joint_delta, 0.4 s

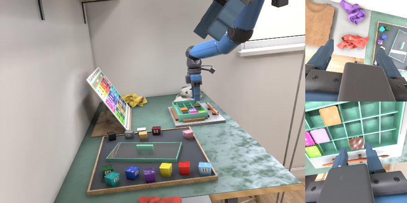R joints 76 19 60 0 -79 -64, 192 -661 88, 0 0 -100, -21 -98 0, 41. L joints -11 3 139 0 -103 0, 495 131 438, 63 -13 -77, -20 -98 0, 94. Torso joints 845. Camera 750 650 457, -24 -94 -25, -96 27 -10

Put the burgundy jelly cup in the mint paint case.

R453456708497333575503 L499501499500500500500
